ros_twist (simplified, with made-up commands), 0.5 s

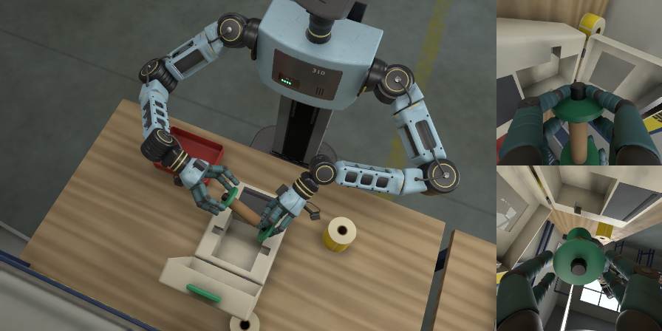R 515 -75 254, 13 89 -43, -96 0 -29, 72, tips 19 -44 131, 19 44 131, -19 45 131, -19 -45 131. L 532 55 194, 75 -39 -53, 64 23 73, 15, tips 19 14 130, 19 -17 130, -19 -16 129, -19 15 129. Base. Camera 867 122 1315, -39 -15 -91, -39 92 2

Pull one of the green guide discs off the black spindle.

right_twist: {linear: {x: 0.000, y: 0.001, z: 0.000}, angular: {x: 0.00, y: 0.00, z: 0.00}}
right_gripper: {position: 0.051}
right_thumb: {thumb_x: 0.000, thumb_y: 0.029, thumb_z: -0.002}
right_index: {index_x: 0.000, index_y: -0.041, index_z: -0.004}
right_middle: {middle_x: 0.000, middle_y: -0.041, middle_z: -0.004}
right_ring: {ring_x: 0.000, ring_y: 0.041, ring_z: -0.004}
left_twist: {linear: {x: -0.001, y: 0.000, z: 0.000}, angular: {x: 0.00, y: 0.00, z: 0.00}}
left_gripper: {position: 0.000}
left_thumb: {thumb_x: 0.000, thumb_y: 0.000, thumb_z: 0.000}
left_index: {index_x: 0.000, index_y: 0.000, index_z: 0.000}
left_middle: {middle_x: 0.000, middle_y: 0.000, middle_z: 0.000}
left_ring: {ring_x: 0.000, ring_y: 0.000, ring_z: 0.000}
cmd_vel: {linear: {x: 0.000, y: 0.000}, angular: {z: 0.000}}
